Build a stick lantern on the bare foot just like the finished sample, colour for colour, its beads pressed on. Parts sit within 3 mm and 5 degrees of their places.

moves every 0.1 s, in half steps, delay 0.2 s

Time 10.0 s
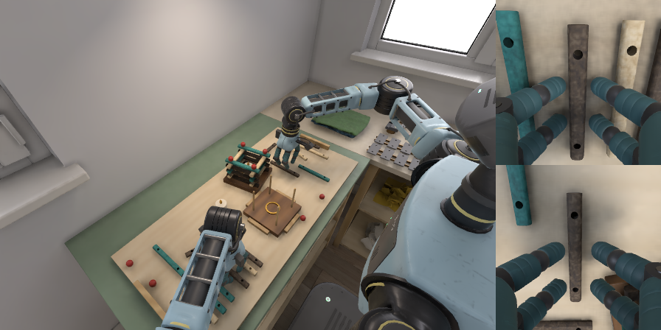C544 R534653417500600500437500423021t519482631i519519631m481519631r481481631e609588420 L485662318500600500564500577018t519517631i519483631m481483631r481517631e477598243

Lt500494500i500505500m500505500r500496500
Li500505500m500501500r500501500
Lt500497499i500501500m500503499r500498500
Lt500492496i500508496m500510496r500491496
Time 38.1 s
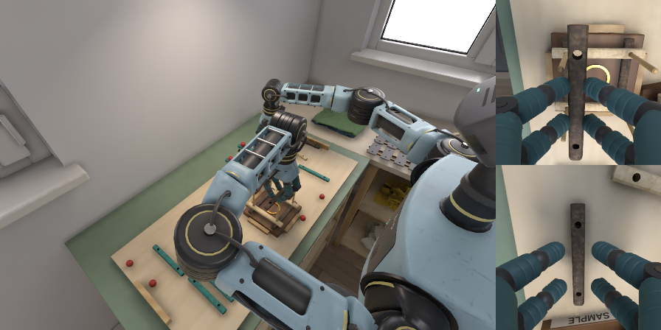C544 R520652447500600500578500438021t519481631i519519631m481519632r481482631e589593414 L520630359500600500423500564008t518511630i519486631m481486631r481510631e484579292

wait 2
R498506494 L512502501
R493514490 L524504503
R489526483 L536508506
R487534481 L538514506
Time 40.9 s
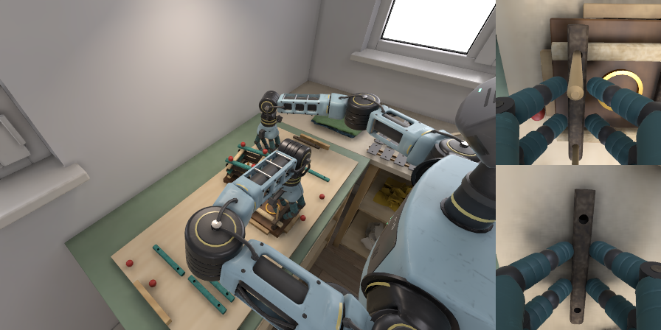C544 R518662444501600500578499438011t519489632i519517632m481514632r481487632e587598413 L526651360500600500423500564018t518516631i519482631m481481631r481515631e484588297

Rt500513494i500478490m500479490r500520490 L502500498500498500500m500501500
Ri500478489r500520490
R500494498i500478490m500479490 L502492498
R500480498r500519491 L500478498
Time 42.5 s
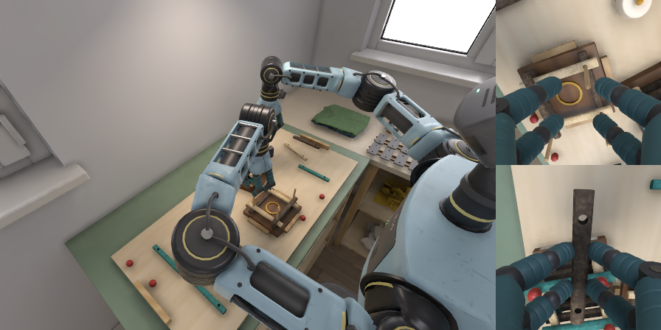C544 R515625425499600501578501437008t519490631i519515631m481513631r481488631e591580413 L501629365501600500457501590026t518521631i519479631m481479631r481521631e483581291

R481528343 L407538512502632502500
R483528351498502500500 L407548512502624502500
R486524371 L423554511502602502500
R490518401 L445554509502568502500
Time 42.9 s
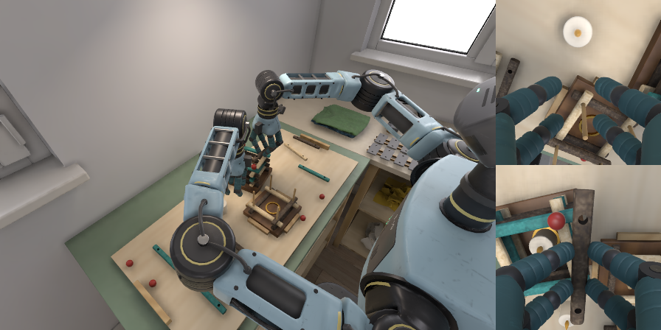C544 R512627400500600501578501437008t519490631i519515631m481513631r481488631e587580411 L486633367501600500528500596026t518521631i519479631m481479631r481521631e482586291

R494512436 L472544504502536502500
hold
hold
hold
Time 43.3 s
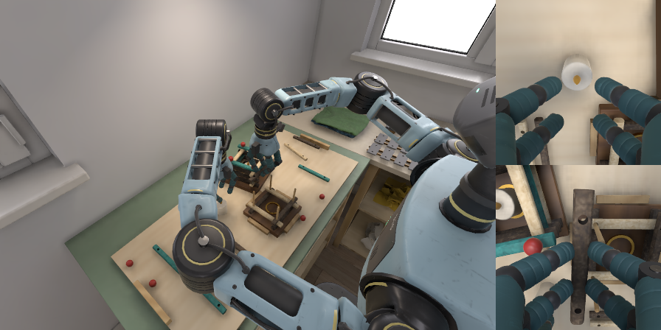C544 R510630383500600501577501436008t519490631i519515631m481513631r481488631e582580408 L476641369501600500567499574026t518521631i519479631m481479631r481521631e482590292

R502500498
L500500498
R502500496 L500502498t500506500i500494500m500494500r500506500
R501500486500498500500 L500508500
R500502474500496500500 L500518500
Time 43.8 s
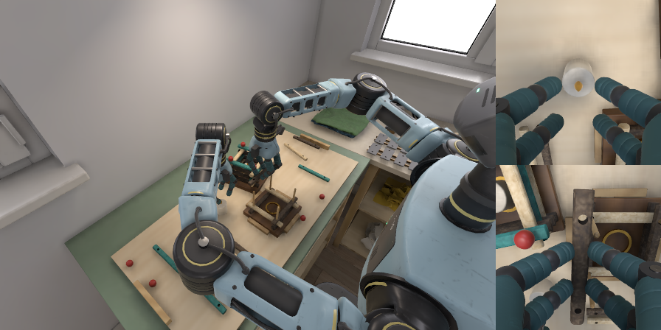C544 R509631382500600500577500436008t519490631i519515631m481513631r481488631e581580408 L475643369500600500569499573026t518521631i519479631m481479631r481521631e482591292

R500508464500494500500 L502532500
R500512460500494500500 L502544498
R500518470500494500500 L502550498
R501524482 L500548498500500502500
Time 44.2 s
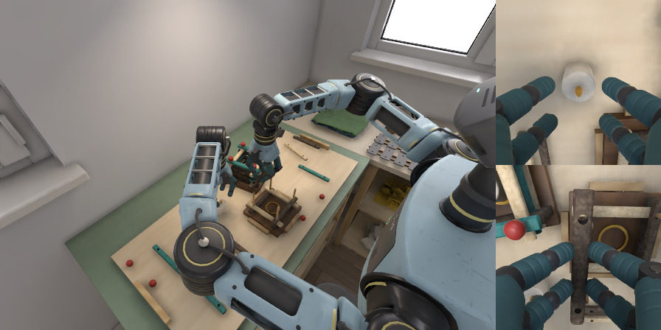C544 R509631379500600500578500437008t519490631i519515631m481513631r481488631e580580407 L475645369500600500569499573037t518527631i519473631m481474631r481527631e482592292

R502536494 L502540498
R502550498 L502532500
R502568500e494522502
R502580500e492530502
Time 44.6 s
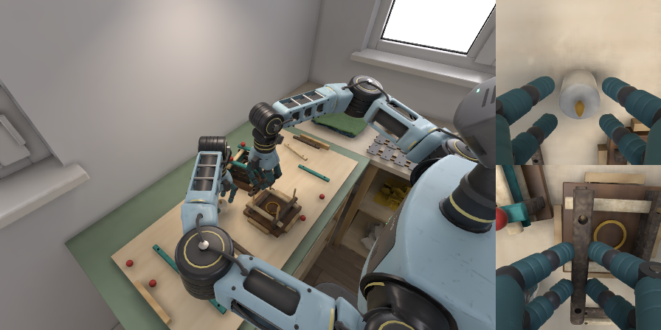C544 R509636375500600500580500439008t519490631i519515631m481513631r481488631e579582406 L475654369500600500569500573038t518527631i519473631m481473631r481527631e481596292

R502576498
R502562498 L502500498
R502540498
R502520498500500500500
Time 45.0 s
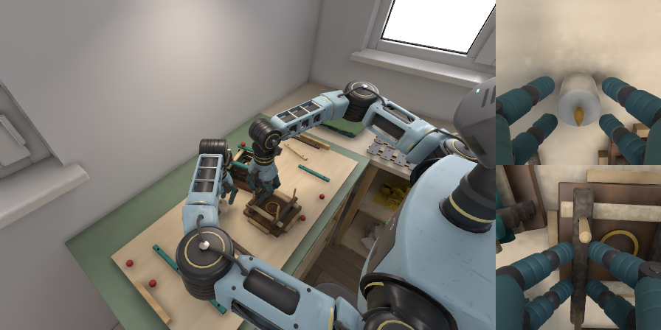C544 R509646375500600500580500439008t519490631i519515631m481513631r481488631e578586407 L475655369500600500569500573038t518527631i519473631m481473631r481527631e482597293

hold
hold
hold
hold
hold
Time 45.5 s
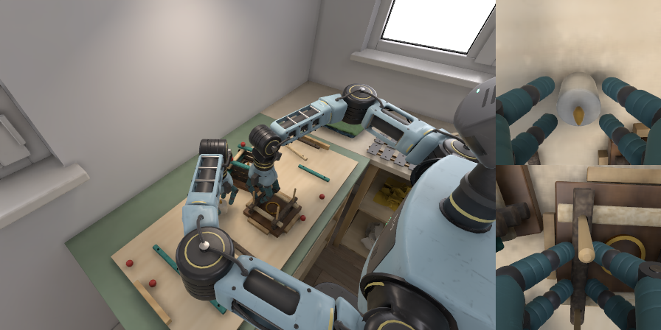C544 R509651375500600500580500439008t519490631i519515631m481513631r481488631e578588407 L475655369500600500569500573038t518527631i519473631m481473631r481527631e481597293

L502498500
hold
Ri500480491m500479489
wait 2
Rt500506497i500490496m500489495r500510496 Lt500496500i500506500m500505500r500495500
Rt500501500i500501500m500500501r500501500
Rt500498500i500502500m500502500r500498500 Lt500495500i500506500m500505500r500495500
Rt500496500i500504500m500504500r500496500 Lt500496500i500506500m500505500r500495500
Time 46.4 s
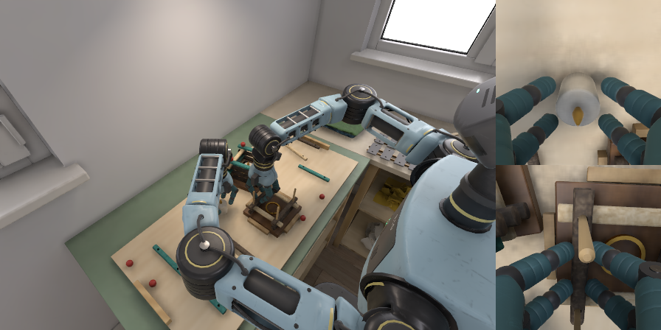C544 R509651375500600500580500439009t519490631i519515631m481513631r481488631e578588407 L475655369500600500569500573033t518525631i519475631m481475631r481525631e482597293

Rt500493500i500505500m500505500r500494500 Lt500496500i500506500m500505500r500495500
Rt500494500m500504500 Lt500496500i500506500m500505500r500495500
Ri500500499m500502500r500498500 Lt500496500i500506500m500505500r500495500
Lt500496500i500501500m500501500r500500499
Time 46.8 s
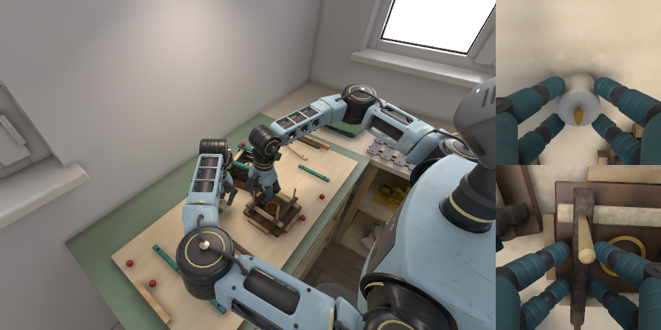C544 R509652375500600500580500439020t519484631i519520632m481518632r481483631e578588407 L475655369500600500569500573021t518520631i519482631m481481631r481519631e482597293

Ri500498500 Lt500498499i500505498m500504498r500496498
Lt500494498i500512495m500512496r500488496
Ri500499500 Lt500490496i500519492m500518493r500481493
hold
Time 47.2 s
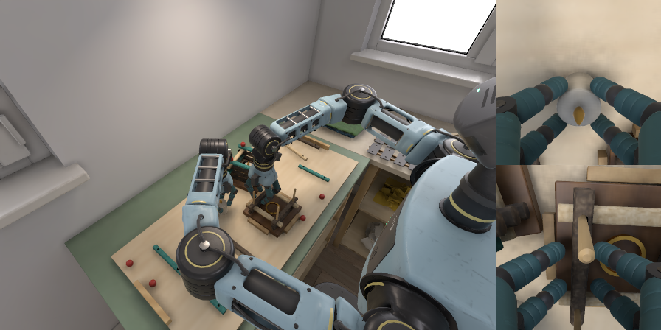C544 R509652375500600500580500439021t519482631i519519631m481519632r481482631e578588407 L475655369500600500569500573017t519517631i519484632m481482631r481519631e482597293

R502492500 L502492498
R502478500 L502478498r500482493
R504450500 L506452498r500481493
R508418502 L514422499i500517492m500516493
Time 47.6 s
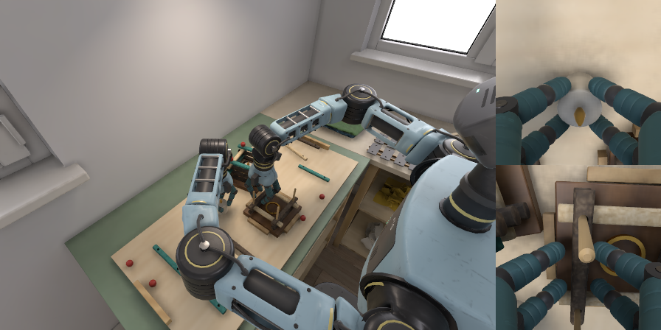C544 R509651375500600500580500439021t519482631i519518631m481519632r481482631e578588407 L475655369500600500569500573013t519516630i519486631m481485631r481517631e482597293

R521398513 L532396496500498500500t500491496r500481492
R538394528 L558382495500496500500i500518492m500517492
R563416546500494500500 L586384495500494500500t500490496r500480492
R588452567500482500500 L613396495498494500500
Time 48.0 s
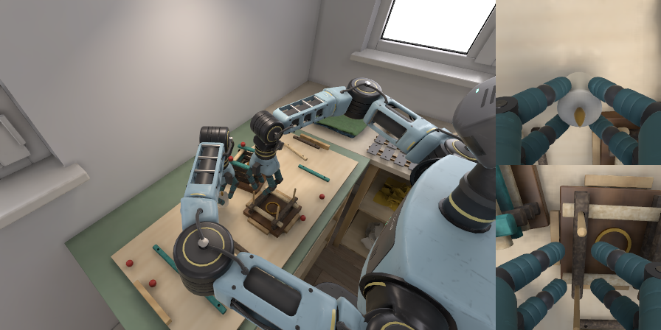C544 R510639376500600500580500439021t519482631i519518631m481519632r481482631e580584408 L478643369500600501568500573013t519515630i519486631m481485630r481517631e482592292

R605492580500456498500 L631414494498494498500e519452519
R613526587500422498500 L641432492498494498500
R613548585500394498500 L639460492498494498500
R608558579500376498500e616540531 L627494492
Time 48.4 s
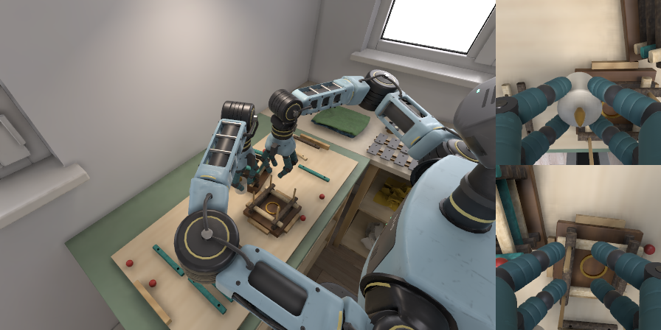C544 R523632386499600500587501450021t519482631i519518631m481519632r481482631e592581414 L495627369499600500566500575012t519515630i519487631m481485630r481517631e483584293

R602560574502370498500e615538521 L603532492
R598560572502366498500e610534511 L574566494
R596558572502372498500 L546590495
R596558572500382498500 L524600497
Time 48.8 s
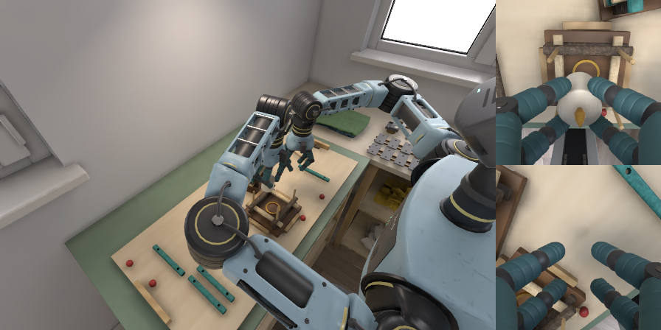C544 R540640400499600500599501513021t519482631i519518631m481519632r481482631e612587420 L514626368500600500564500577012t519515630i519487631m481485630r481517631e486581297

R586550563500404498500 L510594497
R567540548500432498500 L502576496
R544526531502458500500 L500550496
L500528496
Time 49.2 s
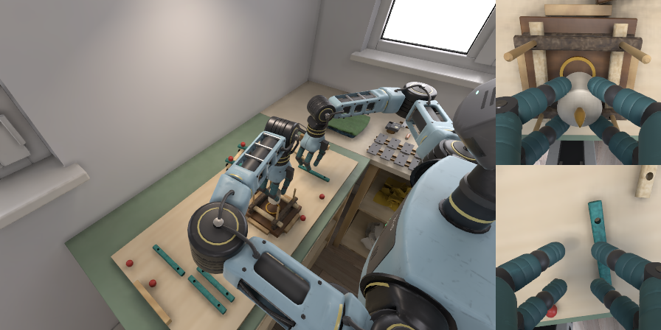C544 R555649411500600500573500568021t519482631i519518631m481519632r481482631e629592420 L518641368500600499564500577012t519515630i519487631m481485630r481517631e486588299

Lt499491497i501518492m501517493r501480492
hold
hold
hold
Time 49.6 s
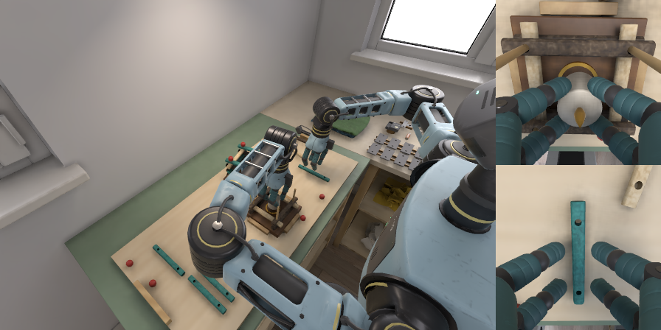C544 R559652414500600500564500577021t519482631i519518631m481519632r481482631e635594419 L518646368500600500564500577012t519515630i519487631m481485630r481517631e485591298

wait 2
R498498496
L498498496
R498496496
hold
R500498496
hold
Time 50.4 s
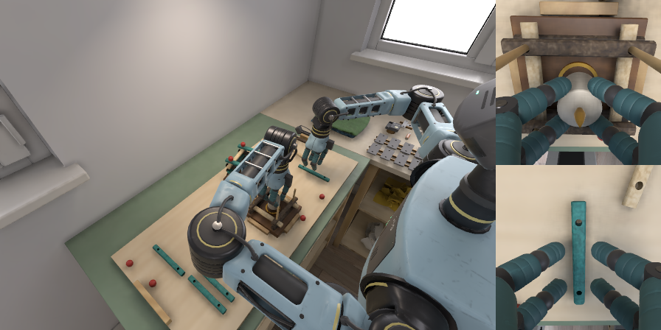C544 R559652414500600500564500577021t519482631i519518631m481519632r481482631e635594419 L518647368500600500564500577012t519515630i519487631m481485630r481517631e485591298

hold
R504506494 L500504498
R508514492 L500508498i501518492m501518492r501480491
R513526489 L500514498
R515534487 L500516498i501518492m501517492r501480491
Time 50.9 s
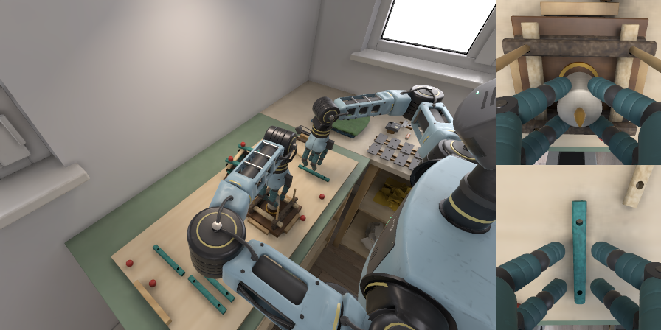C544 R559652413500600500564500577021t519482631i519518631m481519632r481482631e635594419 L518647367500600500564500577012t519515630i519487631m481485630r481517631e485591298

R513538489 L500518498i501518492m501517492r501480491
R508538492 L498516498i501518492m501518492r501480491
R504532496 L498514498i501518492m501517492r501480491
R502526496 L500510498i501518492m501517492r501480491
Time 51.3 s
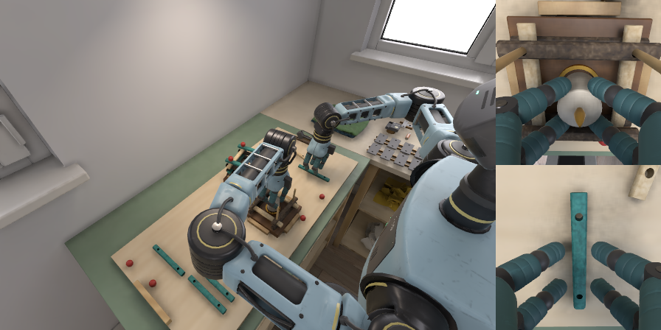C544 R561657412500600500564500577021t519482631i519518631m481519632r481482631e637596418 L518649368500600500564500577012t519515630i519487631m481485630r481517631e485592298

R500516498 Li501518492m501517492r501480491
Li501518492m501517492r501480491
R500502498 Lt499492497i501518492m501518492r501480491
Li501518492m501518492r501480491
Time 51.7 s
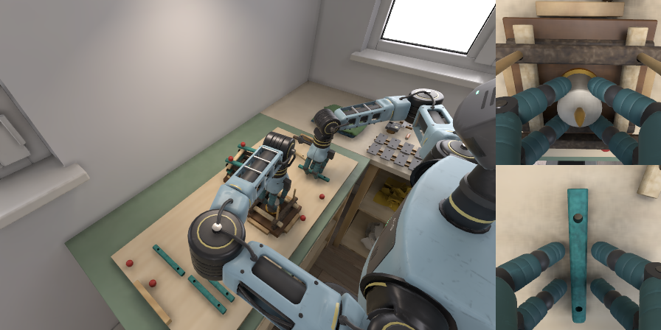C544 R561662412500600500564500577021t519482631i519518631m481519632r481482631e637597418 L518651368500600500564500577012t519515630i519487631m481485630r481517631e485593298

Li501518492m501518492r501480491
Li501518492m501518492r501480491
Rt500504500i500495500m500494500r500505500 Lt500496499i501509497m501509497r501490497
Lt501500500i500499500m500501500r500501500
Rt500505500i500495500r500505500 Lt500502500i500498500m500498500r500502500
Rt500505500i500495500m500493499r500505500 Lt500504500i500496500m500496500r500504500
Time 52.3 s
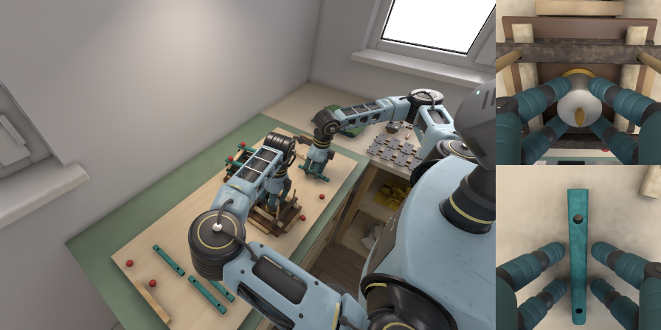C544 R561662412500600500564500577019t519482631i519517631m481518631r481482631e637597418 L518651368500600500564500577013t519515630i519486631m481485630r481517631e485593298

Rt500502500i500499500m500493499r500505500 Lt499504500i500496500m500496500r500504500
Rt500499500m500492499r500506500
Rt500503499i500495498m500494498r500503498 Li500497500m500498500r500501500
Rt500508497i500487495m500487495r500510495 Lt500502501i500496500m500498500
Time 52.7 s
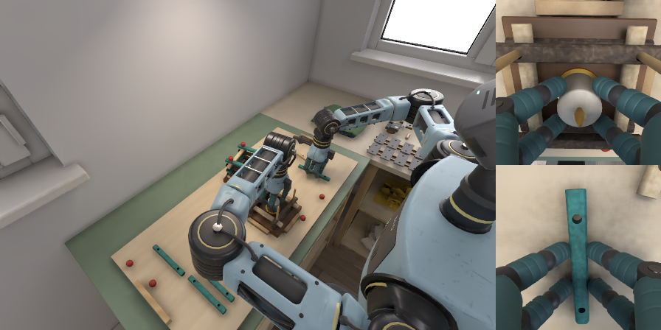C544 R561662412500600501564499577011t519487631i519514632m481516632r481488631e637597418 L518651368500600500564500577021t519519630i519482631m481481631r481521631e485593299

Rt500513495i500481492m500480491r500516492 Lm500498500
Rt500513495i500479491m500478490r500519491 Lt500502501m500498500r500501500
R500496496t500513494r500518491 L498492496
R500488496 L500478498t500501500
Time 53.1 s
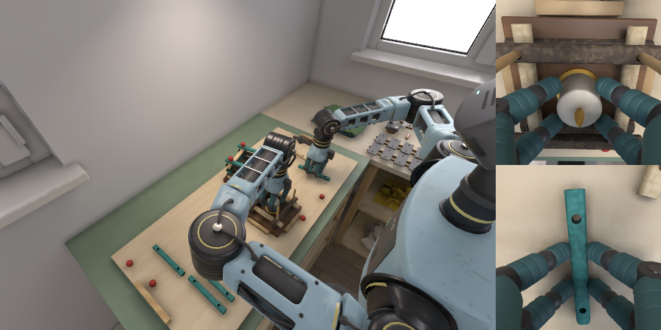C544 R561662412500600500564500577009t519488631i519513631m481515632r481490631e636597418 L518651368500600500564500577027t519521631i519478631m481479631r481522631e485593298

R498478496 L496456492
R496466494t500512495 L489434483
R487460487 L470430460
R471456474e467482508 L448446431
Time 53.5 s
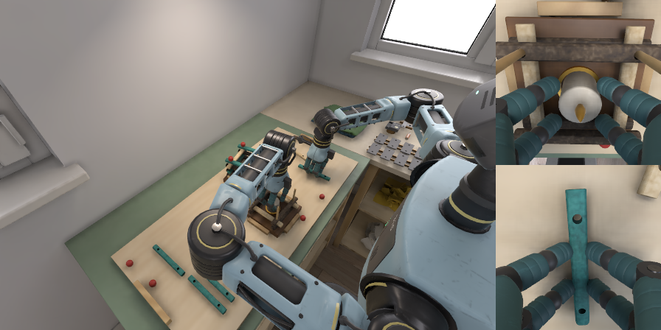C544 R561661412500600500564500577008t519488630i519513631m481514631r481490631e637597418 L518650368500600500564500577029t519523631i519477631m481477631r481523631e485592298

R452452461e443474511 L428472406
R435448448e425474514 L411498386500498500500
R423444439e409472511 L403518376
R418442435 L401528372
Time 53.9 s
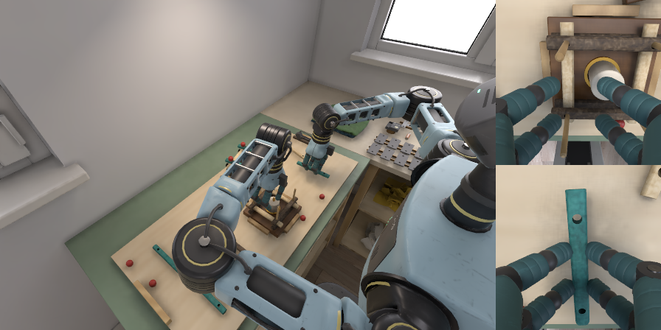C544 R557654409500600500564500577008t519488631i519513631m481514631r481490631e633594419 L511640359500600500564500577029t519523631i519477631m481477631r481523631e480588289

R418440433 L402534368
R416440431 L402534368
R416438431 L400534370
R418440431 L402534370
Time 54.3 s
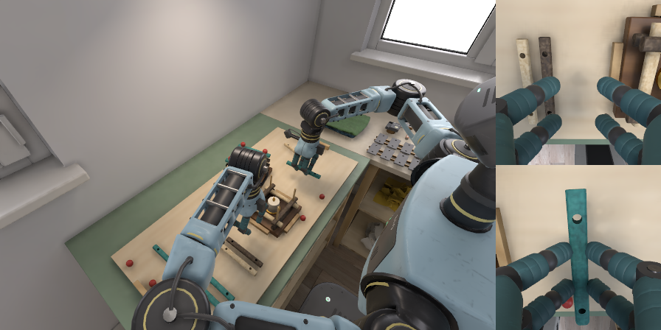C544 R545646400500600501564499577008t519488631i519513631m481514631r481490631e618590420 L496643340500600501563499577029t519523631i519477631m481477631r481523631e474590266

R424444437 L403532374
R433450444 L409530380
R446462457 L424526397
R464472468 L443520422
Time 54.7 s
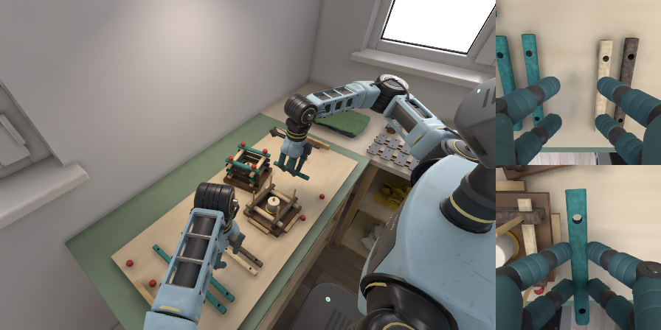C544 R532636389500600501564499577008t519488631i519513631m481514631r481490631e602585418 L480648320501600501563499577029t519523631i519477631m481477631r481523631e476594243

R477482481 L465512450
L481506475
L495502490
hold
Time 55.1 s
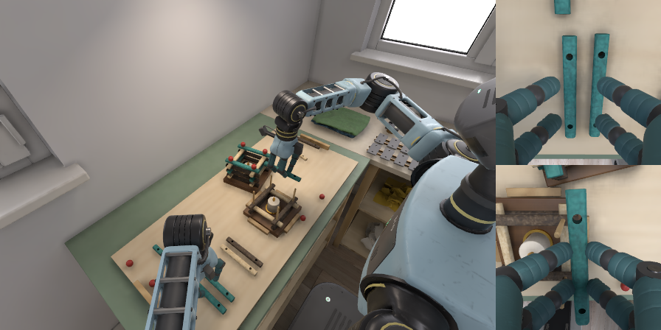C544 R524631383500600501564499577008t519488631i519513631m481514631r481490631e593583415 L469652306501600501563499577029t519523631i519477631m481477631r481523631e481596230

hold
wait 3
R506500502 L504498502
hold
hold
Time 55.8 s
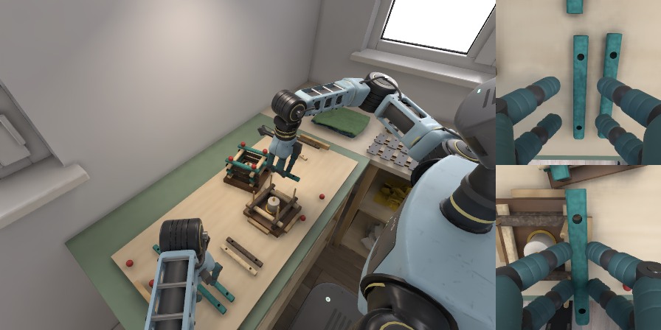C544 R523630383500600500564500577008t519488631i519513631m481514631r481490631e593582414 L468652305500600500563500577029t519523631i519477631m481477631r481523631e482596229

hold
R502500500
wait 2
R505502488500502500500 L506506496t500495500i500505500m500505500r500495500
R507504476500504500500 L508514494
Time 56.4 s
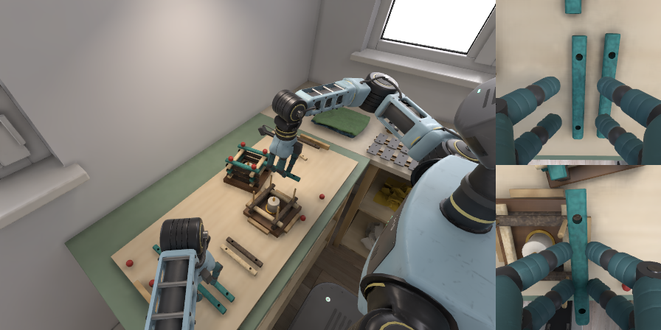C544 R524631383500600500564500577008t519488631i519513631m481514631r481490631e593583415 L468652305500600500563500577029t519523631i519477631m481477631r481523631e482596230

R508508462498506500500i500479490m500480491e492494496 L513526489r500495500
R508510458498508500500 L513534487t500496499i500506499m500505499r500494499
R508516468 L511536489t500499500i500501500m500501500r500499500
R505520480500504500500 L508534494
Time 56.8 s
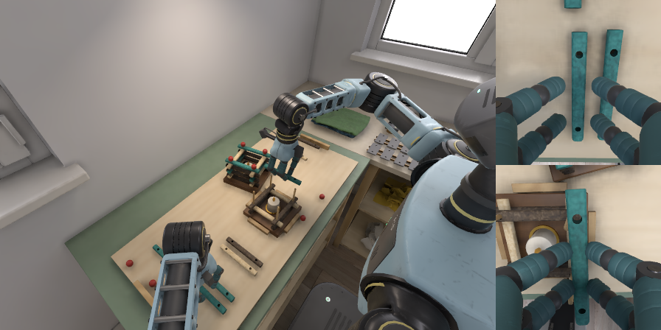C544 R524631380500600500565500576008t519488631i519513631m481514631r481490631e593582414 L469654305500600500563500577021t519518631i519482631m481481631r481519631e482597229

R504528492 L504528498e498500500
R502538498 L504522500
R504556500 L502516500
R502570500 L502510500
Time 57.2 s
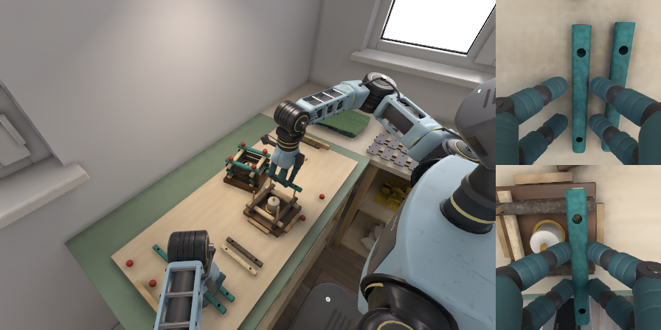C544 R525634376500600500567500574008t519488631i519513631m481514631r481490631e591582414 L470660303500600500563500577018t519517631i519483631m481483631r481517631e483598228

R504570498
R502558500 L502502500
R502536500
hold
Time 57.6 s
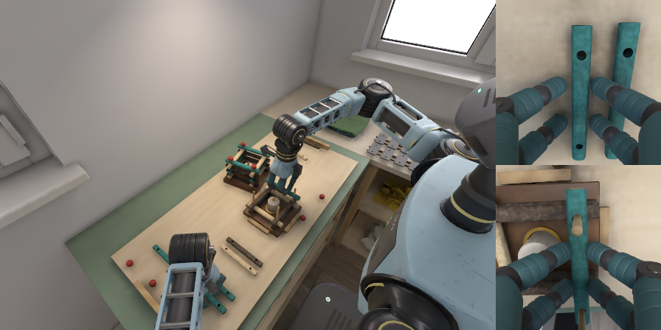C544 R525645376500600500567500574008t519488631i519513631m481514631r481490631e591587414 L470662303500600500563500577018t519517631i519483631m481483631r481518631e482598228

Lt500501500
Li500499500
hold
hold
hold
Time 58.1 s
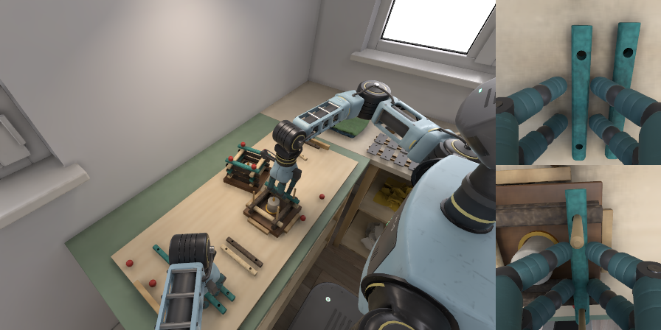C544 R525648376500600500567500574008t519488631i519513631m481514631r481490631e591589415 L470662303500600500563500577019t519518631i519483631m481483631r481518631e483598228

R502500500
hold
Li500499501
hold
Rt500510496i500481491m500482492r500516492 Lt500498501i500501501m500501501r500498501
Rt500505498i500491496m500492497r500507497 Lt500496500i500505500m500504500r500495500
Rt500499500i500501500m500501500r500499500 Lt500495500m500505500
Rt500498500i500503500m500503500r500498500 L502502500500502500500t500494500i500506500m500506500r500494500
Rt500496500i500504500m500504500r500496500 Lt500495500i500506500m500505500r500495500
Ri500504500m500504500 Li500507500m500500499r500500499
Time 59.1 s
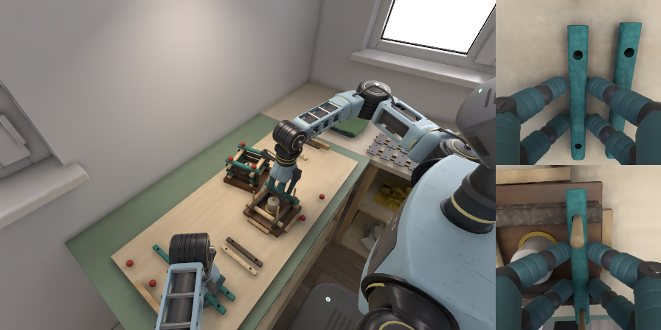C544 R525648376500600500567500574011t519487631i519514631m481516631r481488631e591589415 L470662303500600500563500577014t519514631i519484632m481486631r481514631e483598228

Rm500502500r500495500 Lt500497499i500506498m500505498r500495498
Rt500498500m500500499 Lt500493497i500514494m500513495r500488495
Rm500499500 Lt500489494i500521490m500520491r500481492
Rm500499500 Lt500487494i500523489m500521490r500479490
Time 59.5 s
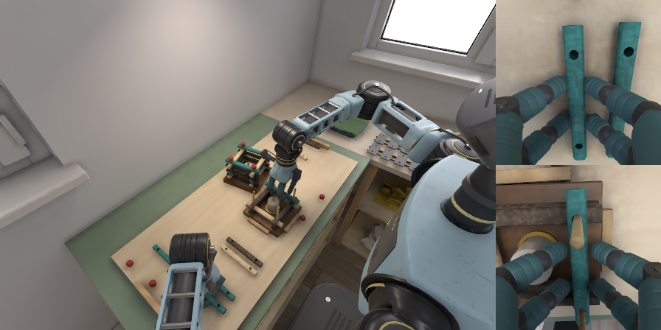C544 R525649376500600500567500574019t519483631i519518631m481519631r481484631e591589415 L470662303499600500564500577011t519511632i519484632m481486631r481513631e483598228

R502498500r500499500 Li500522490
R502488500 L504494500i500521490
R504474500 L504486500t500488495
R510458509500508500500 L504474502
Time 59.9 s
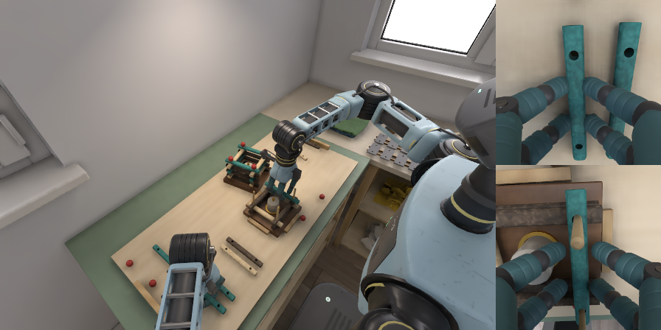C544 R525648376500600500567500574020t519482631i519519631m481518631r481482631e591589415 L470662303500600500564500577008t519510631i519485631m481487631r481512631e483598228

R519448523500520500500 L508464508
R539456550500548500500 L517460523
R559476582500578500500 L529460544
R574498601500606500500 L542458569
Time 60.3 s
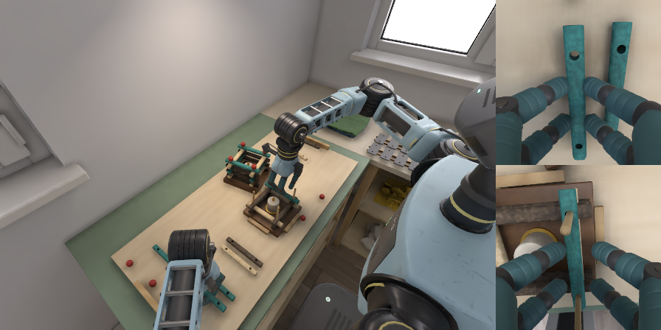C544 R526642378500600500571500570020t519482631i519519631m481518631r481482631e592587415 L471658304500600500564500577008t519510631i519486631m481487631r481512631e483597228

R582512609500624500500 L555454587
R580516607500634498500 L560452598
R576518603500638498500e598510508 L564450602e469476608
R572518598500640498500e592510503 L566450602
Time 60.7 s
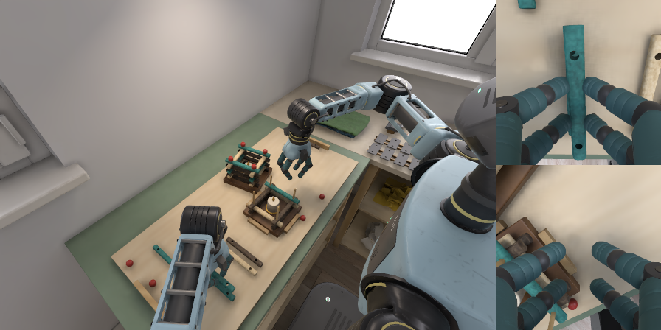C544 R537641393499600500598501521020t519482631i519519631m481518631r481482631e607587419 L477651314500600500564500577008t519510631i519486631m481487631r481512631e479596236

R569518594500640498500e582512499 L566450604
R569518592502640498500e578510495 L566450604
R567518590502638498500 L566452604
R567516592502638498500 L564450602
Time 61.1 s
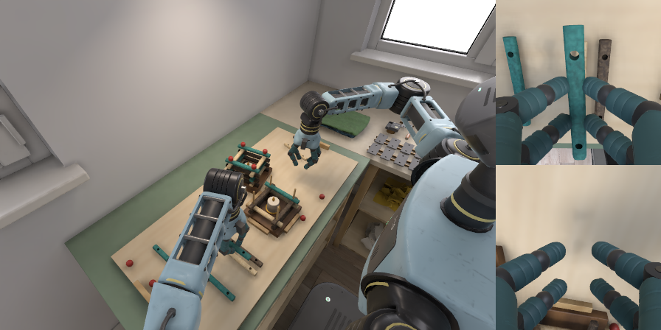C544 R547644407500600499590500456020t519482631i519519631m481518631r481482631e622589420 L486645329500600500564500577008t519510631i519486631m481487631r481512631e475592253

R567516592500638500500 L564450602
R572518596500640500500 L561454594
R576518601500640500500 L555460585
R580520607502634498500 L542470565
